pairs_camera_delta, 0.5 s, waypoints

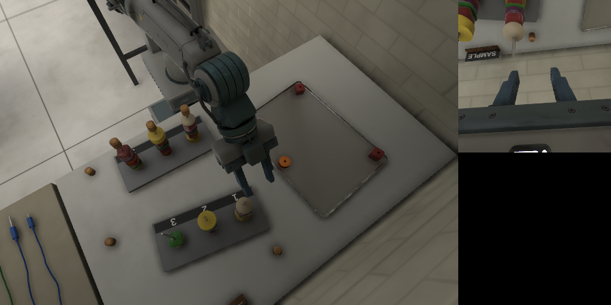R 59 62 507, 32 79 52, 85 -48 21, 46. Base. Camera 712, -1 -40 -92

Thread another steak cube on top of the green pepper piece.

position x=+164 y=-42 z=+87 rotation rx=+0.0 ry=-4.3 rz=-10.1 | base forward=+0 left=+0 turn_left=+0.0
